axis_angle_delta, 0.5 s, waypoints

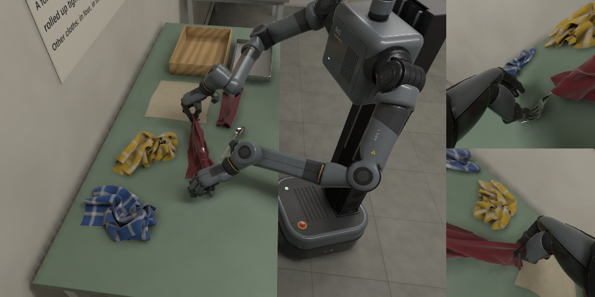R 641 -112 80, 0 0 -100, 95 -30 0, 0, tips 16 36 125, 24 50 125, 6 47 124, -14 43 56. L 661 211 27, 28 3 -96, -95 -13 -28, 36, tips 17 -21 124, 26 -73 125, 6 -73 124, -13 -40 67. Base. Camera 738 879 963, -15 -66 -73, -98 21 1

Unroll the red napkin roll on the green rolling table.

right position: 0.0 -0.4 0.3; rotation: -0.31 0.95 -0.06 0.1; thumb: 0.5 3.4 -1.5; index: -0.1 -1.4 -0.6; middle: 0.0 -1.3 -0.8; ring: 0.0 -0.1 0.0
left position: 0.0 0.3 -0.7; rotation: 0.97 -0.06 0.21 0.4; gripper: 4.0; thumb: -0.2 0.3 0.1; index: 0.0 -0.1 0.0; middle: 0.0 0.0 0.0; ring: 0.0 0.0 0.0
